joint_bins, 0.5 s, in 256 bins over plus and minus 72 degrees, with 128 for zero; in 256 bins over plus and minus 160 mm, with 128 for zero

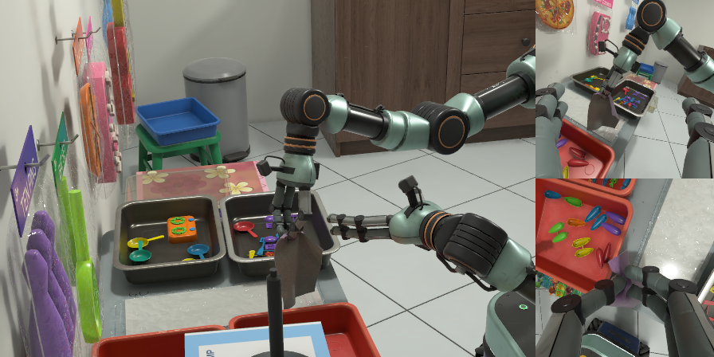R joints 71 -20 43 7 -98 87, 699 34 588, 20 31 -93, 41 -89 -21, 0, tips 0 -7 143, 12 8 145, -12 8 144. L joints 30 35 100 103 -71 56, 586 192 707, 40 -91 -13, -89 -42 19, 126, tips 0 75 145, 12 -74 147, -12 -74 147. Torso joints 226. Camera 915 1405 1329, -12 -90 -41, -99 15 -4

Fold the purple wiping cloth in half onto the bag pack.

120 129 133 119 132 127 0 128 128 128 128 128 128 128 128 128 128 128 128 128 128 128 255 128 128 128 128 128 128 128 128 128 128
